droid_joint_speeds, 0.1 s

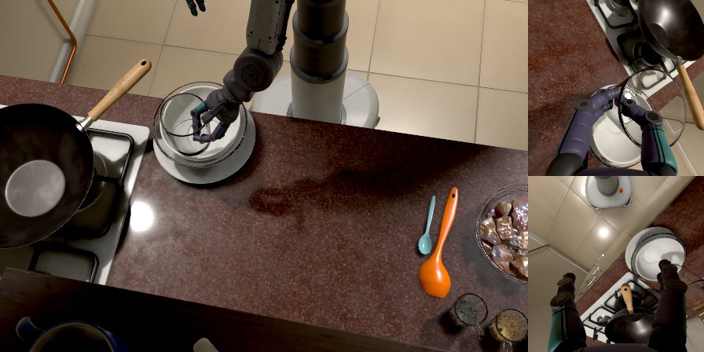R joints 141 -10 47 76 -23 -71 -38, 323 41 263, 0 0 -100, 0 100 0, 83, tips 0 -50 96, 8 49 97, -8 49 97. L joints 140 2 -17 111 116 -27 -14, 430 242 180, 67 -12 -74, 16 -94 29, 0, tips 0 4 95, 8 -1 96, -8 -5 96. Torso joints 414. Camera 531 677 1034, -16 -34 -93, -83 56 -6

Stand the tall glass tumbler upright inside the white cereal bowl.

[0.00, 0.00, 0.00, 0.00, 0.00, 0.00, 0.00, 0.00, 0.000, 0.000, 0.000, 0.000, 0.000, 0.000, 0.000, 0.000, 0.000, -0.30, -0.14, 0.04, 0.22, 0.39, -0.42, -0.59, 1.00, 0.000, 0.000, 0.000, 0.000, 0.000, 0.000, 0.000, 0.000, 0.000, 0.000]
